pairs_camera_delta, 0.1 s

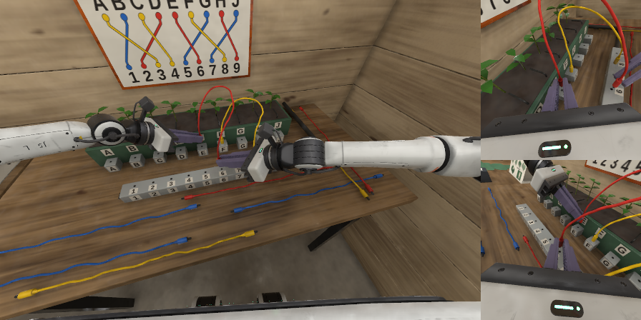R -56 2 505, -78 6 62, 43 -67 60, 11. L -155 -80 578, 59 -4 81, 70 53 -48, 11. Base. Camera 463, 0 -67 -74

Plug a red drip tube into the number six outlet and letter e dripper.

R: position x=+0 y=+0 z=+0 rotation rx=+0.0 ry=+0.0 rz=-0.1 grip=-11 | L: position x=+0 y=+0 z=+0 grip=-11 | base forward=+0 left=+0 turn_left=+0.0
